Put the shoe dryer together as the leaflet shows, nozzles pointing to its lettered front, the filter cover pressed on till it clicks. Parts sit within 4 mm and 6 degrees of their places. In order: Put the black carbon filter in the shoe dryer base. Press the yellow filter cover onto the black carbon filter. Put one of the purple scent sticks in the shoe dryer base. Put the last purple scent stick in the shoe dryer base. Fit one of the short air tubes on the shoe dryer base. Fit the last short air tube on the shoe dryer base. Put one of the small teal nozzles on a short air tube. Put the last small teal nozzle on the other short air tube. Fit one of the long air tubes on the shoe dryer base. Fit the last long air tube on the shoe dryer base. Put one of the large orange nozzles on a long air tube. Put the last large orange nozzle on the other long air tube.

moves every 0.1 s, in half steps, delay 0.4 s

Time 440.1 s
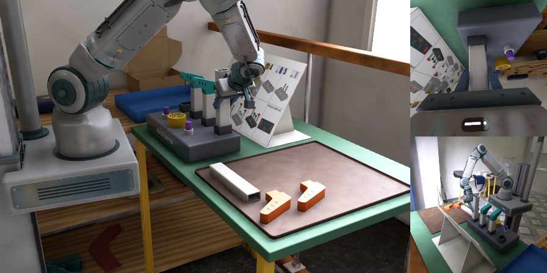C522 R510606575468571563411501454039e491505486

hold
R500500500500500500500
hold
hold
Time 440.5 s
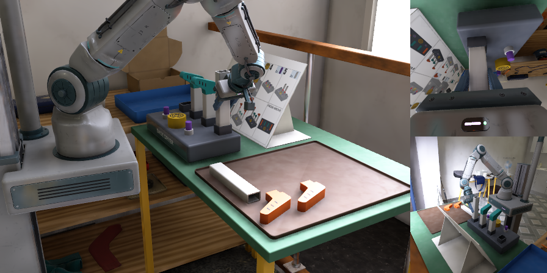C522 R510607575468571563411501454039e491506485

hold
R500500500500500500515
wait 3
R501498498
R505486487
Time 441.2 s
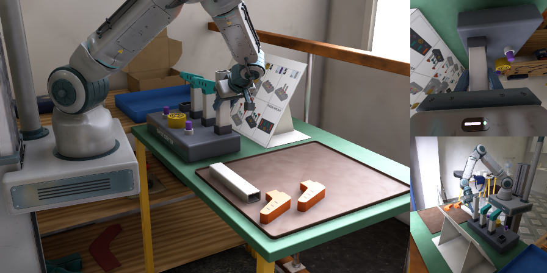C522 R510607575468571563411501454054e491506485

R512474477
R515468469498500499500
R516468466494500498500
R514474467490502494500
R512482466482504490500
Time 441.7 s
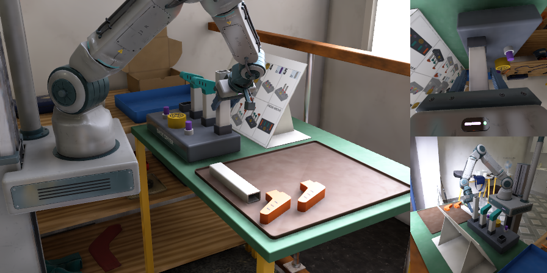C522 R511606574468571563411501454054e491506485

R510488465476504490500
R512490462470504488500
R514494452463506485500
R512498444458506482500
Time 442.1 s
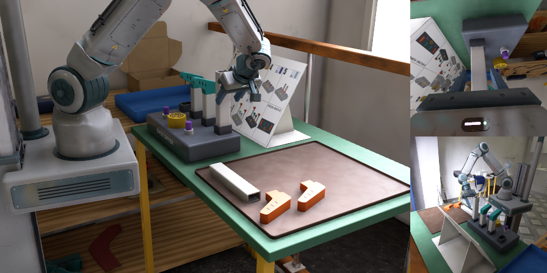C522 R514599567470574560411501454054e484500484

R509506441455506483500
R508514438455506483500
R507522438455506483500
R502528438457504484500
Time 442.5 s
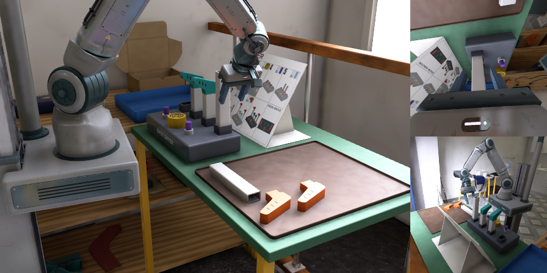C522 R517597558479588544409500458054e474490492

R500536437457502484500
R499544435456500481500
R499550435458498482500
R497552436459496483500
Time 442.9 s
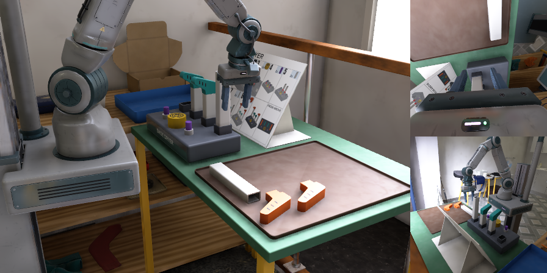C522 R518600545492599513407498462054e466485502

R496552438461494484500
R494550441463492485500
R494546448466492484500
R495542450466492484500
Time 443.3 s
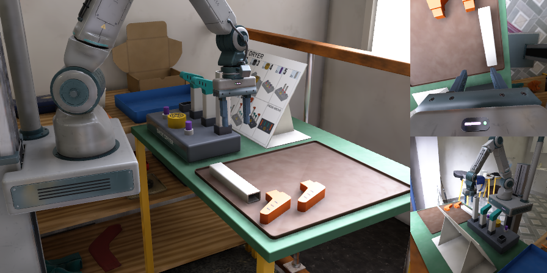C522 R518609531505598482407498463054e466485511

R496538453468492484500
R499534456469494485500
R500528463476494486500
R502524470483494489500
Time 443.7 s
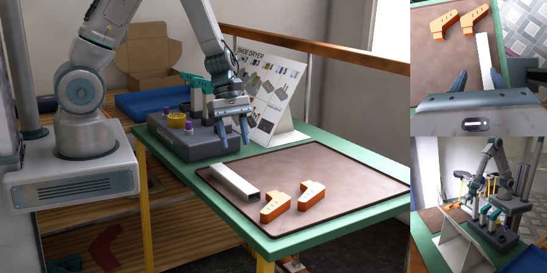C522 R518619519518589458409499459054e471490523

R500520480490498494500
R498516488494500498500
R500510496
R499506497498500499500
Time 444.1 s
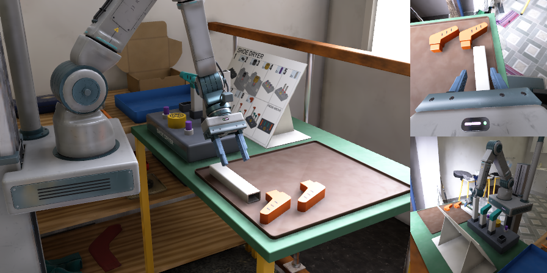C522 R517626509530575441411499455054e476498536

hold
hold
hold
R500512500
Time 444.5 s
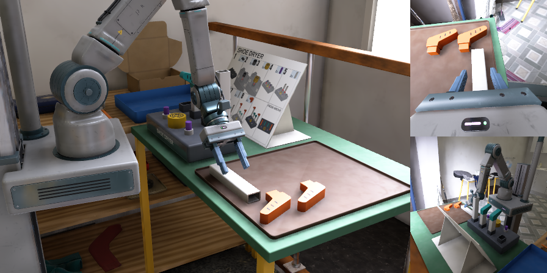C522 R517630506532571438411500454054e479502540

R499526502
R499538502500498500500
R500540500
R500534500
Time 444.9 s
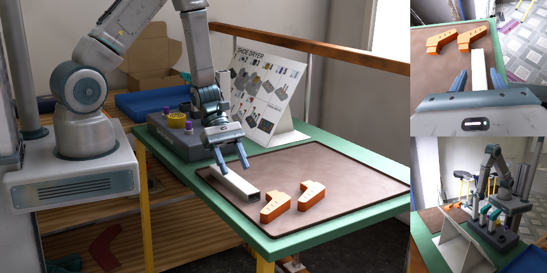C522 R517630506533571437411500454054e479503541

R500526500
R500516500
R500508500500500500474
hold
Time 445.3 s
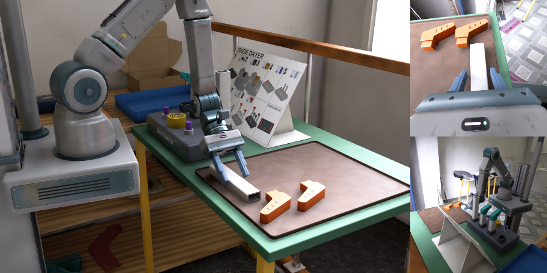C522 R517637507533571437412500453054e483509544

hold
hold
R500496500
R500482500
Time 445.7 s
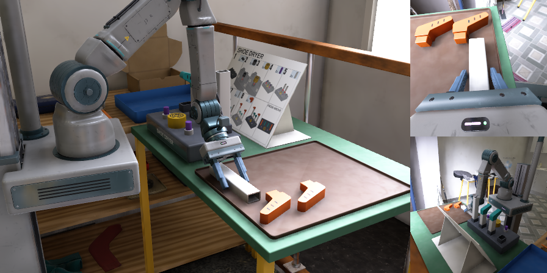C522 R517641507533571437412500453043e485513546

R500466500501502498500
R498450506504506495500
R493440512506512490500
R486432522509522478500
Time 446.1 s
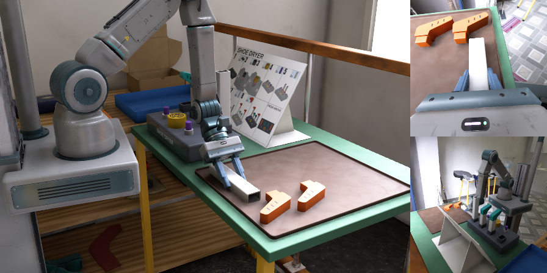C522 R517640507533571437412499453039e485512546

R481428535513530469500
R473430543517538464500
R467432547521544461500
R461436553522548457500
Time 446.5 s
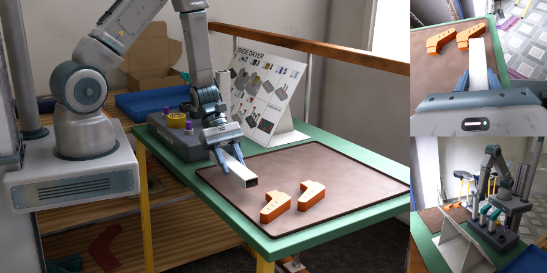C522 R516629508533571438409507459039e479503542

R451438560522550457500
R444440566524550458500
R439442572526550459500
R436446575525552461500
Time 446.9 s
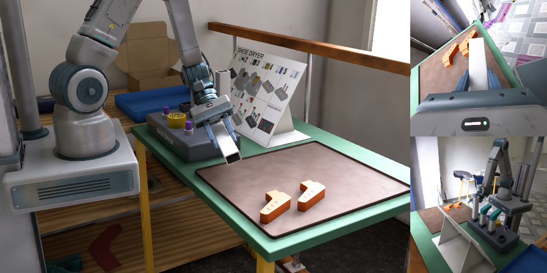C522 R510614518535570437408537489039e465492539

R435452579524552462500
R433460583524550464500
R430464585521548465500
R431470588521548465500
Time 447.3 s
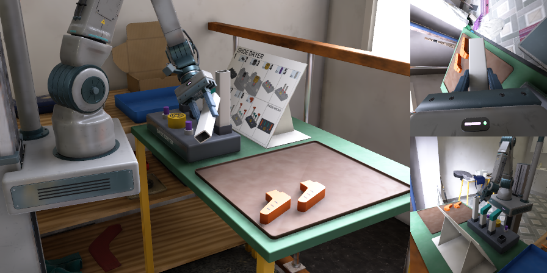C522 R498601533534570437427562531039e451485536

R434474591521548465500
R437478595521546465500
R440482596521546465500
R443488600520544463500
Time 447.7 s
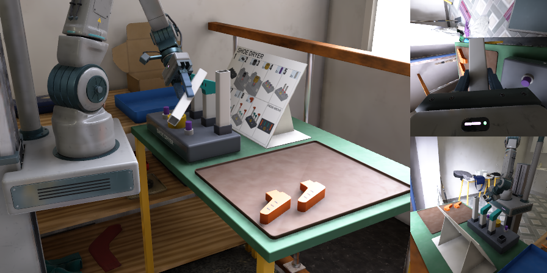C522 R483593550530572438463569562039e442482537

R449494602520544463500
R460498607521544461500
R470502609523544460500
R482506610523544460500
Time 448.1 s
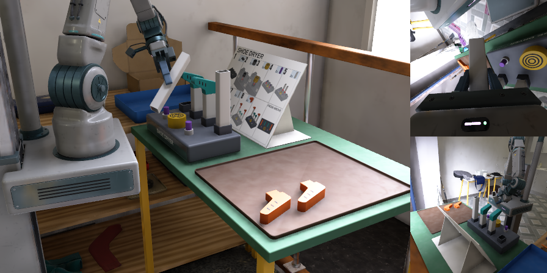C522 R470588571528574439506562578039e437484543

R498510610523542460500
R517514605524542462500
R533516598526540463500
R550518588527538466500
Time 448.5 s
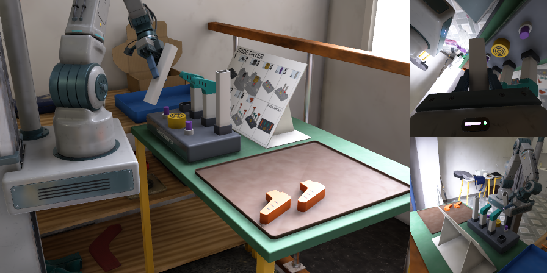C522 R461588594530575441548542577039e433491557

R563520578526536470500
R565520562520528478500
R559518544512518486500
R542516524508510490500
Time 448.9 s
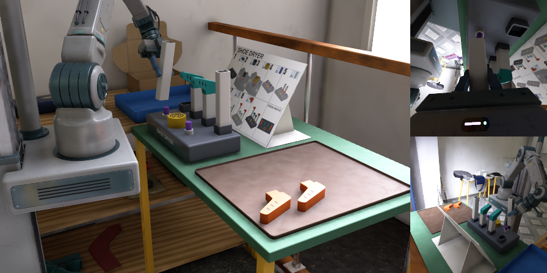C522 R465591617533576445577511562039e431503571

R524514510
R512508503
R504504500
hold
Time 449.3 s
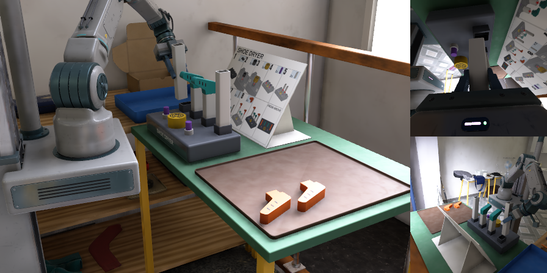C522 R478595629535578448588492547039e434515581

hold
R500500500
hold
R501500498
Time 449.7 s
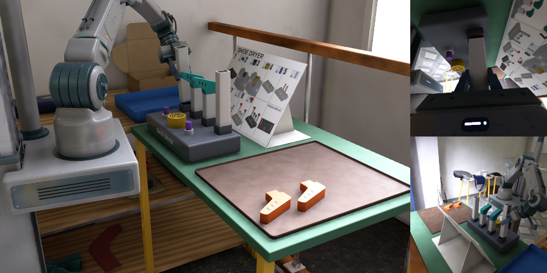C522 R480597630535578449588491546039e435517582

R503500497500502500500
R507500494499502502500
R506504496
R503506497
R501508498
R501508498
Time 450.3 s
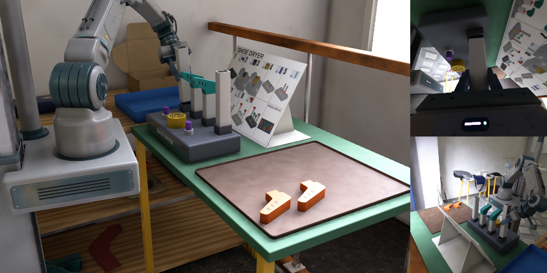C522 R480597629535578448589491546039e435518582

R501508498
R500508500
R498506499499500502500
R498502499497500501500
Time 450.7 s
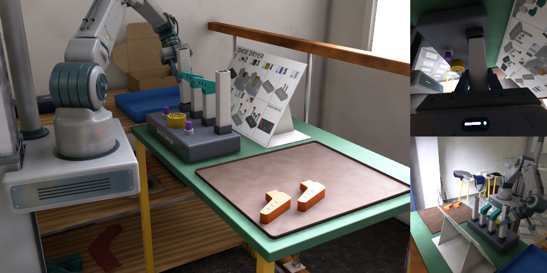C522 R481598629534578448589492546039e436518582

R500500500493500501500
R500502504490500502500
R501504507488500502500
R501504507488500502500
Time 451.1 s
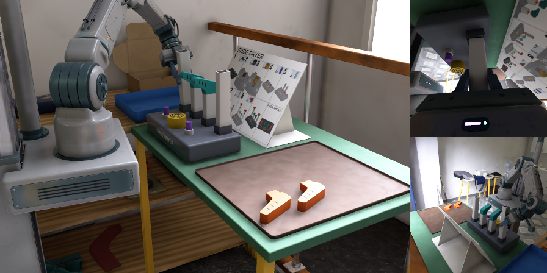C522 R481600629534578447589493546039e436519583

R502504505488500502500
R502506505490500502500
R500506504490500502500
R501508503
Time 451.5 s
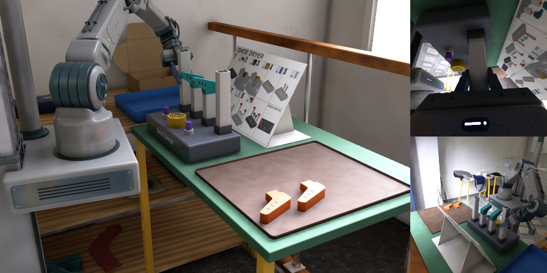C522 R481600630533575442589497546039e437523585

R502508501
R500508500
R500508500498500499500
R500510500
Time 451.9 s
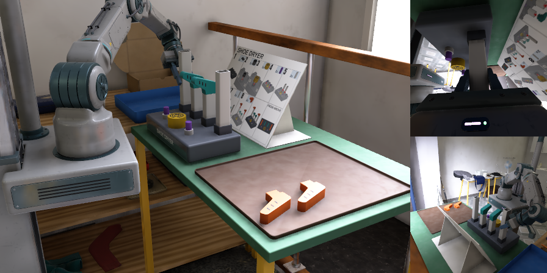C522 R481602632532571437589501546039e438530589

R500508500
R501508498
R501510498
R501510498
